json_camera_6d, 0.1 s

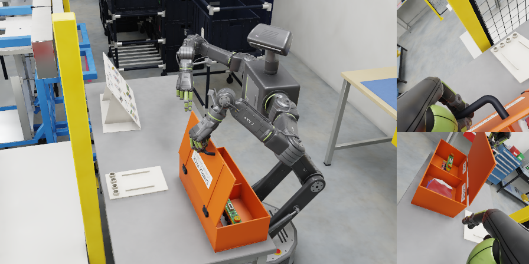R -46 -138 2027, -4 83 56, -1 56 -83, 96, tips 15 -12 123, 24 106 124, 7 106 126, -10 40 66, -22 39 60. L 12 61 1618, 11 80 59, 94 -28 20, 0, tips 15 -41 123, 24 -49 125, 6 -48 123, -10 -43 56, -22 -42 51. Base. Camera 1257, 3 -83 -55
{"right": {"position": [-0.046, -0.138, 2.027], "rotation": [0.999, 0.034, 0.012, -0.009, 0.556, -0.831], "gripper": 0.096, "thumb": [0.015, -0.012, 0.123], "index": [0.024, 0.106, 0.124], "middle": [0.007, 0.106, 0.126], "ring": [-0.010, 0.040, 0.066], "little": [-0.022, 0.039, 0.060]}, "left": {"position": [0.012, 0.061, 1.618], "rotation": [-0.320, -0.535, 0.782, 0.941, -0.276, 0.196], "gripper": 0.000, "thumb": [0.015, -0.041, 0.123], "index": [0.024, -0.049, 0.125], "middle": [0.006, -0.048, 0.123], "ring": [-0.010, -0.043, 0.056], "little": [-0.022, -0.042, 0.051]}, "base": [0.000, 0.000, 0.000]}

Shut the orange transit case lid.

{"right": {"position": [-0.046, -0.138, 2.027], "rotation": [0.999, 0.035, 0.013, -0.009, 0.556, -0.831], "gripper": 0.096, "thumb": [0.015, -0.012, 0.123], "index": [0.024, 0.106, 0.124], "middle": [0.007, 0.106, 0.126], "ring": [-0.010, 0.040, 0.066], "little": [-0.021, 0.039, 0.060]}, "left": {"position": [0.030, 0.057, 1.622], "rotation": [-0.319, -0.537, 0.781, 0.940, -0.286, 0.188], "gripper": 0.000, "thumb": [0.017, -0.056, 0.116], "index": [0.020, -0.039, 0.121], "middle": [0.005, -0.044, 0.121], "ring": [-0.011, -0.043, 0.056], "little": [-0.021, -0.042, 0.051]}, "base": [0.000, 0.000, 0.000]}
